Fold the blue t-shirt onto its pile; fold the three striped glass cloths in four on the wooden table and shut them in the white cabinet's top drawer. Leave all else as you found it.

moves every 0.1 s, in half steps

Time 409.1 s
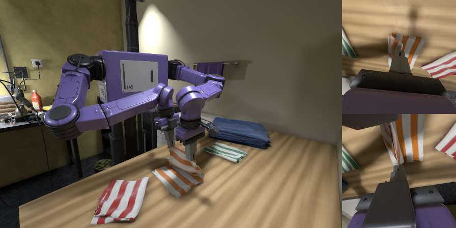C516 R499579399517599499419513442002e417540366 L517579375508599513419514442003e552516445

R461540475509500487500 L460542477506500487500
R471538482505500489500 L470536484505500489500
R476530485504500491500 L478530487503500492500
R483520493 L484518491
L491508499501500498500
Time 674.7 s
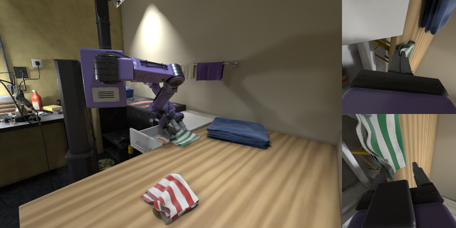C516 R508593469558561447542421455072e499506442 L526599496551562440543421455006e447512574

hold
hold
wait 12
R494500504
R492500506
R487500508
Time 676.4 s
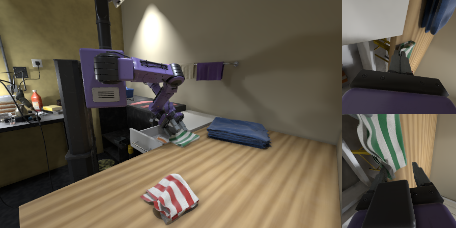C516 R507593469558561447542421455072e499506442 L526599496551562440543421455006e447512574

R484502510
R481502513
R481502513
R484502511
R487502508
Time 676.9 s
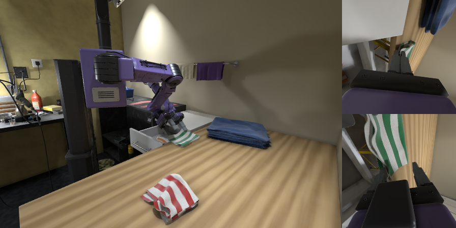C516 R504593471558561447542421455072e497506445 L526599496551562440543421455006e447512574

hold
hold
hold
hold
hold
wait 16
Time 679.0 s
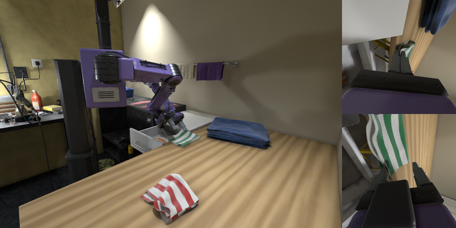C516 R504593472558561447542421455072e497506445 L526599496551562440543421455006e447512574

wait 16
R492504506e513508479 L496502501
R486506512e509512484 L495504503
R479514518 L495506503
R477522524 L492506504
R478530522 L492506506
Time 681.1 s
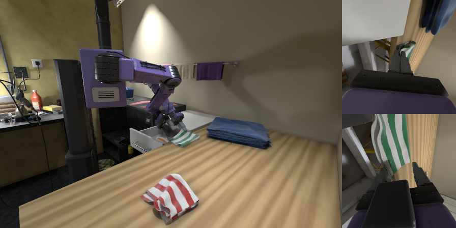C516 R501595474558561447542421455072e495508447 L526600496551562440543421455006e447512574

R482536517 L492506506
R489534509 L492508504
R495528503
R497518501 L495506503
R497510501
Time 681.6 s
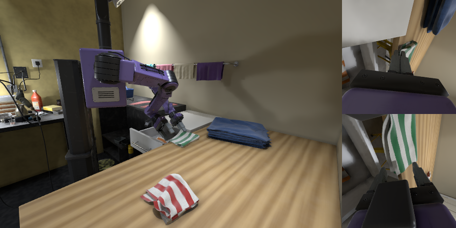C516 R499601476558561447542421455072e492513450 L525601497551562440542421455006e446513575

L495502503
hold
hold
hold
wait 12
R501504496
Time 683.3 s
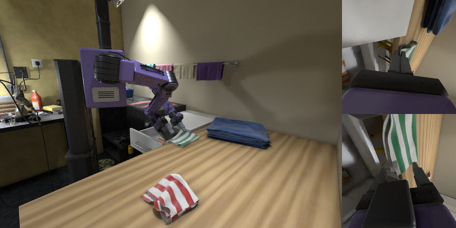C516 R499601476558561447542421455072e492514450 L525601497551562440543421455006e446513575

R507508492e523506468
R513516485
R517520480
R518524476
R520524477
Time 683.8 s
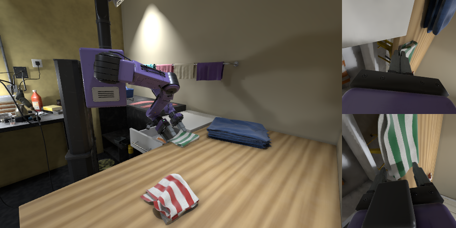C516 R503604472559561447542421456072e494516446 L525601497551562440543421455006e446513575

R519524479
R519522481
R516510484e526504460
R510496489
R503480497
